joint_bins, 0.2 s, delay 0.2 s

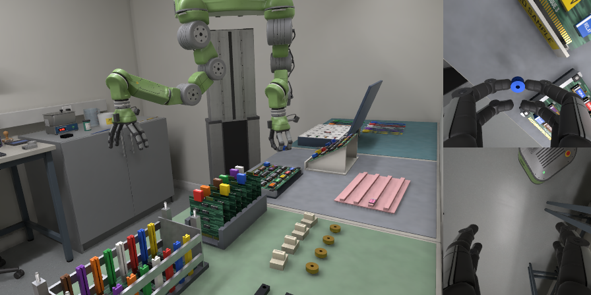R joints 65 -30 72 70 121 146 1, 228 -519 140, 0 0 -100, 57 82 0, 126, tips 18 -74 147, 18 74 147, -18 74 147, -18 -74 147. L joints -26 -37 43 101 124 139 -27, 312 99 65, 0 5 -100, 100 3 0, 17, tips 18 17 131, 18 -16 131, -18 -13 130, -18 14 130. Torso joints 825. Base. Camera 1490 -388 425, -95 19 -26, 21 98 -6

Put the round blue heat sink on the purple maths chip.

128 128 128 128 128 128 128 255 128 128 128 128 128 128 128 128 128 128 128 128 126 140 146 94 130 131 50 28 128 128 128 128 128 128 128 127 128 128 128 128 128 128 128 128
